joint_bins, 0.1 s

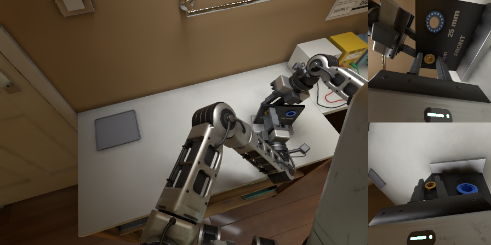R joints 94 8 -101 44 -56 75 22, 579 -2 98, -7 43 -90, 14 -89 -44, 27. L joints 93 -6 -132 93 12 -101 -142, 543 -7 95, 99 14 0, -2 11 -99, 35. Torso joints 295. Base. Camera 84 174 690, 52 15 -84, 22 -98 -4

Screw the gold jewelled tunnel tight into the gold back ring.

128 128 128 128 128 128 128 3 119 135 139 129 115 127 161 81 128 128 128 128
